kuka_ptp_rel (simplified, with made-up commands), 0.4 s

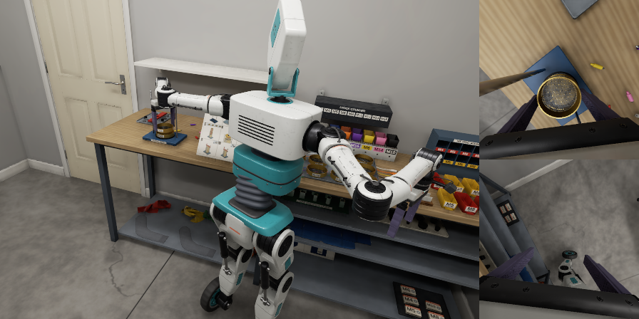R joints 95 137 -87 130 -89 98 -89, 130 -521 113, 0 0 -100, -99 13 0, 128. L joints 93 117 -93 61 -91 90 -149, 81 784 81, 0 0 -100, 100 -6 0, 105. Torso joints 387. Base. Camera -870 -609 750, 68 57 -46, 67 -74 7

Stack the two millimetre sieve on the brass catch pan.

R: PTP_REL {A1 -0.03, A2 -0.06, A3 0.06, A4 0.07, A5 0.03, A6 0.03, A7 0.13}
L: PTP_REL {A1 0.77, A2 -0.78, A3 -3.43, A4 -1.13, A5 1.09, A6 -2.51, A7 -0.28}
L: GRIP(92.9)
